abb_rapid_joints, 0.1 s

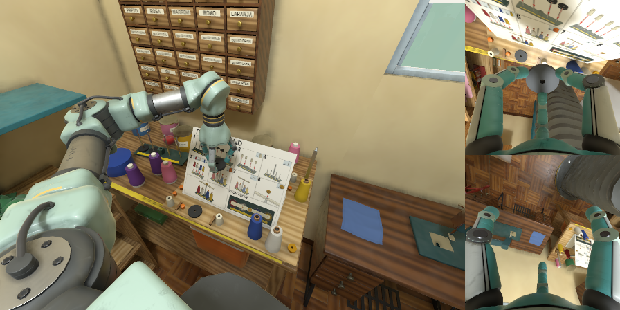R joints 155 56 -114 103 -110 149 77, 336 -340 1404, 0 0 -100, 0 100 0, 142, tips 0 -82 147, 71 41 147, -71 41 147. L joints 84 63 -76 108 -132 123 -33, 453 351 1110, 0 0 -100, 82 -57 0, 51, tips 0 32 147, 29 -17 147, -29 -17 146. Torso joints 491. Base. Camera 95 42 1536, 63 43 -64, 57 -82 -1
T_ROB_R: MoveAbsJ [154.5,55.7,-113.5,102.5,-109.6,148.8,77.0], vmax, fine, tool0;
T_ROB_R: g_MoveTo 142.1;
T_ROB_R: Set_thumb [0.0,-81.8,146.7];
T_ROB_R: Set_index [70.7,40.8,146.7];
T_ROB_R: Set_middle [-70.7,40.8,146.7];
T_ROB_L: MoveAbsJ [83.6,62.8,-75.5,107.7,-132.4,122.5,-33.0], vmax, fine, tool0;
T_ROB_L: g_MoveTo 50.8;
T_ROB_L: Set_thumb [0.0,32.4,146.8];
T_ROB_L: Set_index [29.4,-17.5,147.0];
T_ROB_L: Set_middle [-29.2,-16.7,146.2];
Set_torso [490.6];
Set_base [0.0,0.0,0.0];

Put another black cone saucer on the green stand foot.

T_ROB_R: MoveAbsJ [154.8,56.0,-114.0,102.5,-109.9,148.9,76.5], vmax, fine, tool0;
T_ROB_R: Set_middle [-70.7,40.8,146.8];
T_ROB_L: MoveAbsJ [83.7,62.5,-75.5,107.8,-132.5,122.8,-32.7], vmax, fine, tool0;
T_ROB_L: g_MoveTo 36.2;
T_ROB_L: Set_thumb [0.0,26.2,145.3];
T_ROB_L: Set_index [21.9,-12.7,145.1];
T_ROB_L: Set_middle [-21.3,-11.9,143.6];
Set_base [5.9,48.5,-0.1];
